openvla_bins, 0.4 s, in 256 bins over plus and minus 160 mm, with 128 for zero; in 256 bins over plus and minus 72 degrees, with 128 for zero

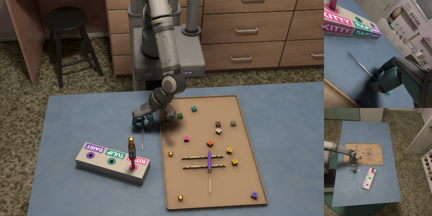R -68 68 1334, 0 70 71, -100 2 -2, 11, tips 12 23 104, 13 56 105, 6 36 62. Base. Camera 1852, 0 -70 -71

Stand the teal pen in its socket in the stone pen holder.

128 128 128 128 128 128 12 128 132 128 128 123 128 128 128 128 128 128 128
